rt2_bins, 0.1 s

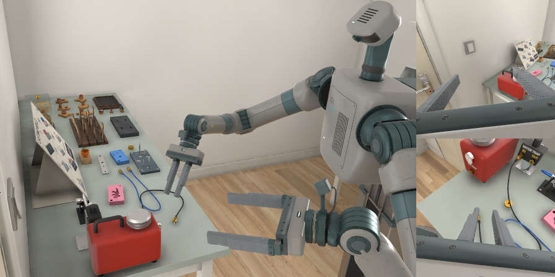R 621 -106 101, 31 56 -77, 83 -56 -7, 31. L 517 408 369, 90 -40 -16, -40 -92 4, 128. Base. Camera 628 1070 847, -9 -91 -41, -100 8 6

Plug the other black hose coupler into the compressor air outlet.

0 121 126 123 130 122 135 193 128 128 128 128 128 128 0 128 128 128
